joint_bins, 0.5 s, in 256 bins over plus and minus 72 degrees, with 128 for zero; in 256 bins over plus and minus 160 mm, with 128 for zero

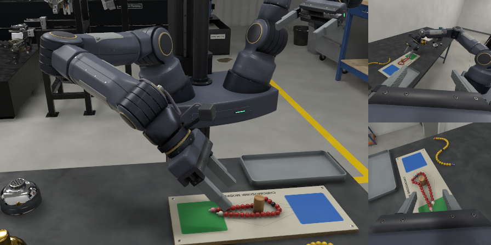R joints 47 67 68 76 132 -50 -48, 638 -205 63, 37 60 -71, 85 -52 0, 63. L joints 11 -7 -2 124 55 68 68, 348 116 292, 25 -90 -36, -96 -28 3, 110. Torso joints 506. Camera 1154 -466 474, -86 29 -42, 32 95 0

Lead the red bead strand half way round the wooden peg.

129 133 131 120 131 117 113 146 128 128 128 128 128 128 128 255 128
